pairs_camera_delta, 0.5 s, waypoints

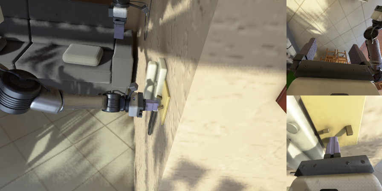R 46 41 848, 99 8 10, 3 61 -79, 0. L -101 -275 898, -12 79 61, 3 61 -79, 94. Camera 1773, 12 -79 -61

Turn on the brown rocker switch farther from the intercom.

R: position x=+4 y=+27 z=-28 rotation rx=-0.1 ry=-0.1 rz=+0.0 | L: position x=+0 y=+0 z=+0
